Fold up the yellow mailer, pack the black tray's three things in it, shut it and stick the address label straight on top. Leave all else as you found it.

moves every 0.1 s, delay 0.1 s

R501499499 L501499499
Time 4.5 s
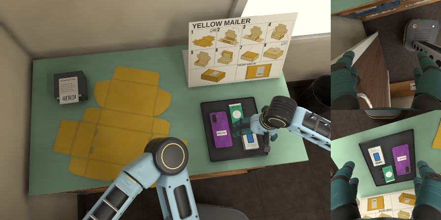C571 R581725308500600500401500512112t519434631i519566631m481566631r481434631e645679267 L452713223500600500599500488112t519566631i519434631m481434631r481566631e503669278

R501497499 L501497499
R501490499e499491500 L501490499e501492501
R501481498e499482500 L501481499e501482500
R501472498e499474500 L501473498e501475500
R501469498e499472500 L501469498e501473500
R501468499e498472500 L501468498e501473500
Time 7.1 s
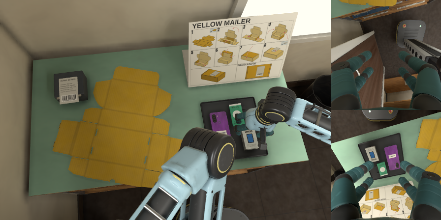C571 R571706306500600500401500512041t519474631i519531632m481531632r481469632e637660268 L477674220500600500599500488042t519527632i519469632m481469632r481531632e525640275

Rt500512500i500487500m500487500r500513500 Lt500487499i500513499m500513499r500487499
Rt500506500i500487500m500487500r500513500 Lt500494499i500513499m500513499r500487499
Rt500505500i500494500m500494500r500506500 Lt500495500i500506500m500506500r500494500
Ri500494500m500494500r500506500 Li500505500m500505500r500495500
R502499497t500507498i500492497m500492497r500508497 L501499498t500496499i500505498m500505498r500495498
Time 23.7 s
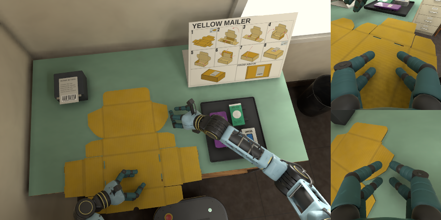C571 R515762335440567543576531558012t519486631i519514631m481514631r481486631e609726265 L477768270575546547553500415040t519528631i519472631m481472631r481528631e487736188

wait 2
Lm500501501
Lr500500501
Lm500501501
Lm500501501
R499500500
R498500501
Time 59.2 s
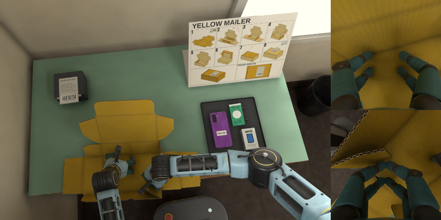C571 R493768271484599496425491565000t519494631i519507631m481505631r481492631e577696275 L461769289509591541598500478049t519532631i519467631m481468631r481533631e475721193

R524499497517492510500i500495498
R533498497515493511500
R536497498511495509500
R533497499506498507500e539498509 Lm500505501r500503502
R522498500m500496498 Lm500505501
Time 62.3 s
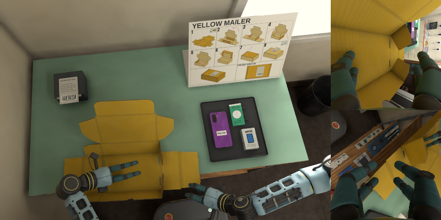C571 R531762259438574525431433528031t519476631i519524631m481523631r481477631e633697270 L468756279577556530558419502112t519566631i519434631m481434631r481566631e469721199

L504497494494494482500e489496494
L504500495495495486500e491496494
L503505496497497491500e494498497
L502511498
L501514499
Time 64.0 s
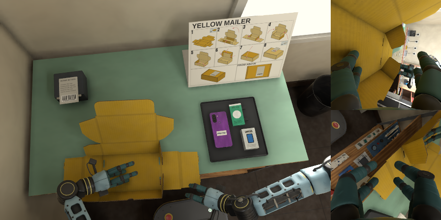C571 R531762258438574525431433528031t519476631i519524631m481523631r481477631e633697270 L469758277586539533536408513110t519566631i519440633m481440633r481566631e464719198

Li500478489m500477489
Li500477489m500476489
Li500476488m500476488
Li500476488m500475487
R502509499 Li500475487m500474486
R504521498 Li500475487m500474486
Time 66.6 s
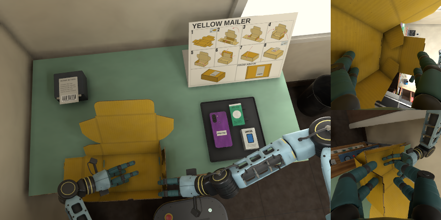C571 R503736261424565496435424497031t519476631i519524631m481523631r481477631e612675291 L470757277586538533536408513112t519566631i519435630m481436631r481566631e464719198

R459510498 Lm500472483
R464516499e469517494 L500511499m500472483
R475521500e478516493 L501511500499500502500i500470482
R486523500e488515493 L503512500498501505500
R494518501r500498501e496512494 L506512501496502510500i500471483
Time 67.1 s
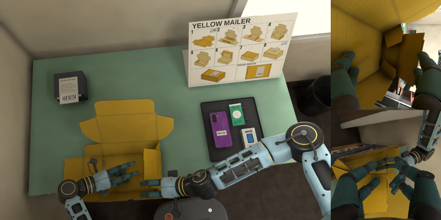C571 R488742261422562496438421497031t519476631i519524631m481523631r481482629e598683289 L470757277585541532539409514112t519566631i519435631m481436631r481566631e464719197

Rr500496502e499507497 L509513502495503514500i500472484m500472484
R498505501r500493503 L510514502493504517500
R498503501500500500500r500492503 L510515502493504517500i500473485r500499501
Rr500492503 L508515502494504515500r500498501
Rr500492502 L506514501495503511500t500498501i500474485
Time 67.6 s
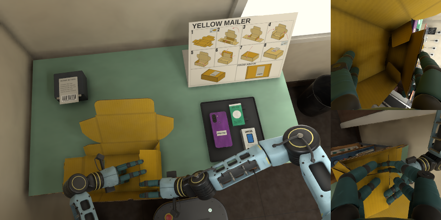C571 R488744261421562496439421497031t519476631i519524631m481523631r481480631e598685288 L474758278574563525560422518112t518568630i519434632m481434632r481567631e463719195

hold
Rr500493501 Lt500498501
Lt500498501
Rr500494501
Rr500494500 Li500477485
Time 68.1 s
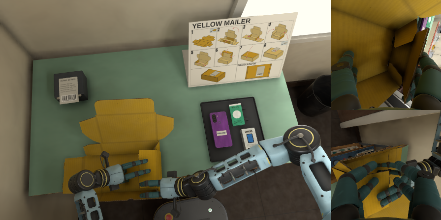C571 R488744261421562496439421497031t519476631i519524631m481523631r481477632e598685288 L476759278570568522565427519112t518566631i519432631m481433631r481566631e463718195

hold
R499499501500500500500t500492500i500508500m500509500r500485500 Lt500498500m500476485
R504493501500500501500t500483500i500517500m500518500r500474499 Li500478485
R513489503498501502500r500472498 Lm500476485
R525492506493504504500 Lm500476485
R534498508488508504500r500499499 Li500480487
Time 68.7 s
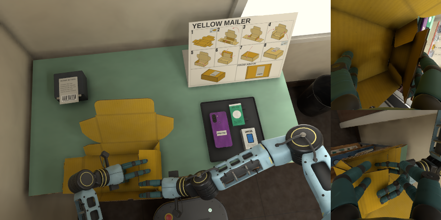C571 R490742261421561496439421497057t519463632i519536632m481536632r481456631e601684288 L475759278570568521565427520112t518566631i519431630m481433632r481566631e463718195

R536502509484511504500r500508501 Li500481488m500476484
R532505508481513504500 Li500482489
R524506506480513504500r500506501 Li500483491
R517508503479514505500 L497512498
R512510500480514505500 Li500484492
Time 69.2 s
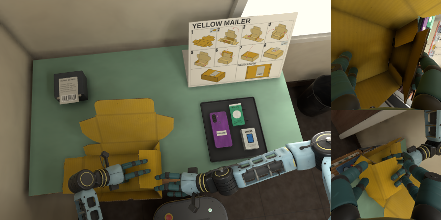C571 R504742264416555496446419524064t519460631i519540631m481541631r481457631e620689283 L475759278570568522566427519112t518566631i519430628m481433630r481566631e463718195

R509511499480514504500 L497513498t501499501i500484492m500478486
R507512499480514504500 L498513499500501497500i500485493
R506513499480514504500 L498513499m500478487
R505514499480515504500 Li500485492m500479488
R505513498480515504500 Lt499497502i500485492m500480489
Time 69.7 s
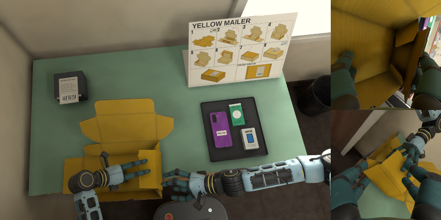C571 R510746263412548498461429559065t519460631i519540631m481541631r481458631e631699270 L475759278569569522567428519112t519567631i519432631m481431629r481566631e462718195

R504514498479515504500 Lm500481490
R504514498479514504500
R503514498480514504500 L499513499i500485492m500481490
R503514498480514504500 Lt500497501m500482490
R503515498480515504500 Li500486493
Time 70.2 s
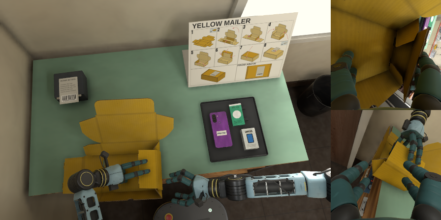C571 R512751262410543503479449584065t519460631i519540631m481541631r481458631e634706258 L475759278569570521567428520112t519567632i519432631m481432631r481566631e462718195

R503515498480515504500 Lt500497500
R503515498480515504500 Lt500497500i500487493m500482490
R503515498480515504500
R502516498480515504500 Li500488493m500483490
R502517497480514504500
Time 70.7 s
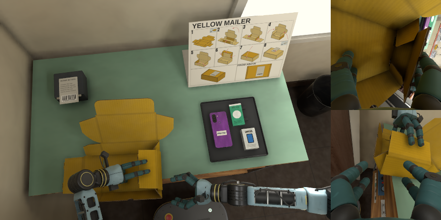C571 R514756261409539510499472596065t519460631i519540631m481541631r481458631e636711247 L475759278568570521567429520112t519566631i519432631m481432631r481566631e462718195

R502518497481514504500 Lm500483490
R497518498483513504500 Li500488494m500483490
R484516499489510503500
R472514501494506501500 Li500489494
R468509506 Lm500484491
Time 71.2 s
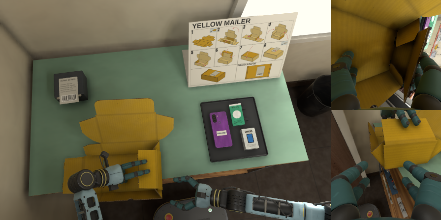C571 R514763260409537517518498598065t519460631i519540631m481541631r481458631e633715235 L475759278568570521567429520112t519566631i519432630m481433630r481566631e462718195

R471506515499502499500 Lm500484492
R481503525 Li500489495
R488502530 Lt499498501i500489495m500484492
R493501529
R493500524t500504500 Lm500484492
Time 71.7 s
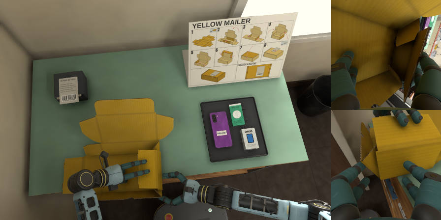C571 R504766266409537519521500598070t518454631i519540631m481541631r481458631e623719240 L474760278568570521567429519112t518566631i519433630m481433630r481566631e462718195

R490501517t500508500
R487501511t500511501 Li500490496
Rt500514501 Lt501497502i500491496m500485493
R492500506t500512501i500489499m500489499r500512499
Rt500521499i500469493m500470494r500531494 Li500492496
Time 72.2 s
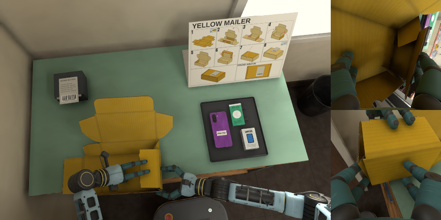C571 R502766270409537518520500598073t518452631i519541631m481541631r481458631e621718244 L475759278568570521568429519112t518567631i519432630m481433631r481566631e462718195

Rt501533496i500453485m500456486r500545486
Rt501528497i500462488m500468489r500538489 Li500493497
Rt501524496i500473492m500484494r500526492 Li500495498
Rt500513498i500489498m500499501r500512497 Lm500485493
R494499504501497500500t500502500i500499501m500505503r500502500 Lt499498500i500497499
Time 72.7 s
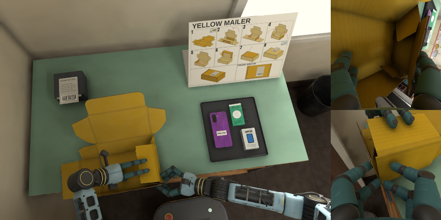C571 R502766271409537520521501598030t519470630i519516626m481501621r481484628e621719242 L474759279568570522568429517112t519565632i519429629m481433631r481566631e462718196

R495499504501493500500t500495500i500505501m500508503r500495500 Li500498499
R496499505500487500500t500493500i500507501m500509502r500493500 Li500499500
R498499505500481500500t500493500i500510502m500509502r500492500 Lt500499500i500500499m500486491
R501500506500478499500t500485500i500526504m500528505r500477502 Li500501500
R504501508500476499500t500485500i500530504m500528506r500472503e476445582 Li500501500m500485490
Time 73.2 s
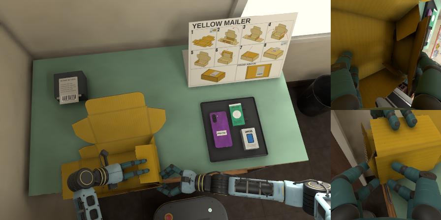C571 R502765271407536509510500600040t518463631i519519626m481510625r481479628e621714256 L474759279568571521569429517112t518565631i519430630m481434633r481566631e461718196

R506502510500476498500i500531503m500525505r500474502
R507502513500477498500t500501500i500523500m500515502r500491501 Lt500499500i500500501
R505502519499482498500t500508500i500512499r500501500 Li500500501
R502501524500488498500i500498500m500504500 Li500501501m500484492
R497500526500499498500t500507500i500490501 Lt500499501
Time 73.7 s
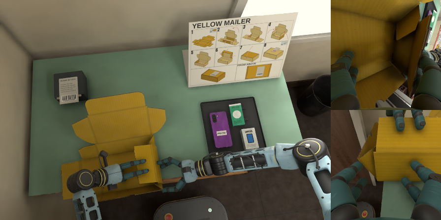C571 R503766275409536479478500598086t518453631i519555630m481541631r481455631e607692284 L473760279567571522569429517112t518566631i519432630m481434630r481566631e462718195

R494500524500508499500t500505500i500489501
R494500521500516499500t500502500i500492501m500501500 Lt500499501
R497500520500519500500t500500501 Li500501501m500484493
R500500523500517500500t500499500 Li500502501
R499501529500512500500
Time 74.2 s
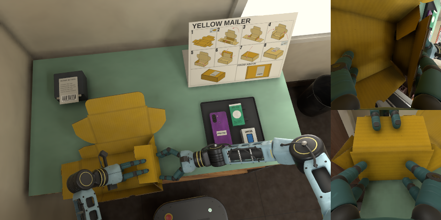C571 R502766284408537490489500599071t518457631i519544631m481542631r481457631e609695282 L473760279567571522568429518112t518566631i519433631m481434630r481566631e462718195

R497501535500507499500t500501500
R496501538
R495500536500500500500 Li500502501m500484493
R495500532500497500500 Li500502501
R493500523500491500500 Li500502501
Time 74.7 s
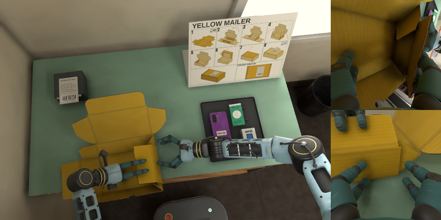C571 R501766300407537499499500600069t518457631i519543631m481542631r481457631e604693283 L473760279567571521569429518112t518566631i519434631m481434631r481566631e461718196

R492500515500485500500 Li500501500
R491500508501481500500 Li500499499m500484491
R492499503501481499500
R495499492500486499500e481502495
R498499481500492499500e502502499
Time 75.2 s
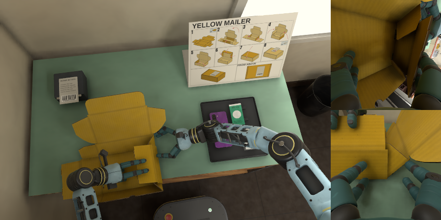C571 R498766305409537479477500597070t518457631i519544631m481542631r481457631e589690283 L473760279568571520569430518112t518566631i519434631m481434631r481566631e461718196

R501500475e516501503
R502499474i500496500 Lt501499500m500483491
R502499476i500493500
R501500478i500490500 L505511497501498494500
R499500484i500486501 L505512498500498497500
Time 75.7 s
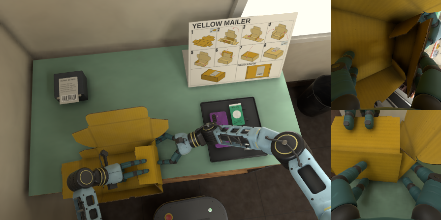C571 R499766296410537476474500597079t518458631i519553630m481542631r481457631e595690285 L474760279568571520568430519112t519567631i519434631m481434630r481566631e461718195

R498501489i500483501 L505513500499497502500i500500501m500484493
Rt500499500i500480502 L505515502498497507500t500498501
Ri500478501 L505516504498497510500m500485493
Ri500476501 L504515504499498510500t500497501
Rt501498500i500474501 L502514503500498507500t500495501i500498499m500485492
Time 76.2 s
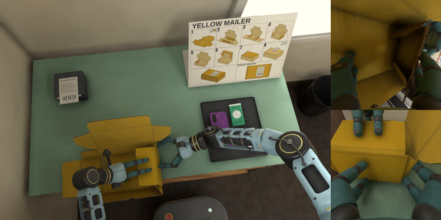C571 R500766294410537476474500596079t518458631i519553630m481542631r481457631e596690285 L475761279559579518575438524112t519568630i519435632m481433631r481567631e462718195

R495501495i500473500 L500512503501499504500t500495502
Ri500472500 Lt500494503
Ri500471499 Lt500493504r500496502
Ri500471499 Lt500492504i500498499m500486493r500495502
Ri500471498 Lt500491503
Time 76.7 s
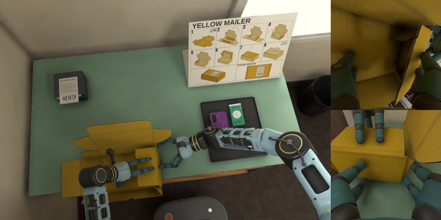C571 R500765294410537475473500596076t519456631i519548631m481542631r481457631e596690285 L476762280552583518579445527112t518570630i519434631m481432630r481569630e462718195

Ri500470498 Lt501490504i500500499m500488494r500494503
R495502495t500500501i500472499m500502500r500499501 L498510501502500499500t501490503i500501500r500494502
R495502500500499499500i500472498 L496509500503500496500t501489504m500490495r500493503
R496502505500498499500i500472498r500499500 L494508500504499492500
R498502510i500472498 L491507499505498487500t502489504m500491496r500493503
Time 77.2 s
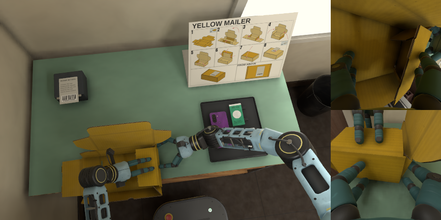C571 R499765295410537475473500596075t519454631i519545631m481544631r481456631e595690285 L476762280553582518578443526112t518568630i519434631m481431630r481567631e462718195

R501502512t500502500i500488500m500495500r500504500 L490505498507498483500m500492496r500494502
R510502509500503500500t500506500i500492499m500489500r500511500 L491505498507498482500
R521502505500508500500t500506500i500497499m500488500r500511500 L494506499507499484500r500500499
R530501500500514500500t500499499i500511499m500504500r500496500 Lt500497501r500504499
R533500494500518500500r500492500 Li500497499r500505498
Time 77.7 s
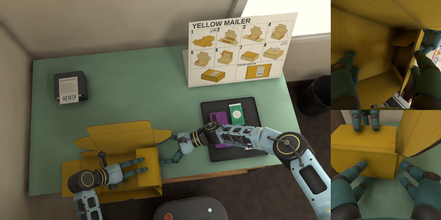C571 R503766298410537478477500597058t519460632i519534631m481535631r481465631e601690285 L472760279566571524566430526108t520560633i519436632m481436632r481562632e462718195

R531500479500519500500t500496500i500510500 Lt499500500
R526500461500518500500i500504500 L502509501503500495500t499501499i500497499
R521500448500515500500m500502500 Lt499502499i500497499m500487494
R516500441500513500500 Lt500502499
R510499440500512500500 Li500496499
